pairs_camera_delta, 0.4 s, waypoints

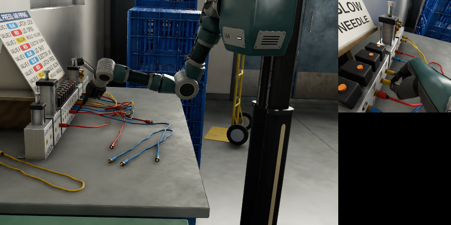R -358 -47 1642, -52 81 28, -2 -34 94, 0, tips 14 42 123, 16 56 126, 6 45 64, -10 42 57, -22 41 51. Base. Camera 492, 5 -96 -28

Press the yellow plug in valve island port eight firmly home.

position x=-1 y=+1 z=-1 rotation rx=+0.0 ry=-0.4 rz=+0.2 thumb thumb_x=+3 thumb_y=+9 thumb_z=-3 index index_x=+3 index_y=-18 index_z=-6 middle middle_x=+0 middle_y=-1 middle_z=+3 ring ring_x=+0 ring_y=+0 ring_z=+3 little little_x=+1 little_y=-1 little_z=+2
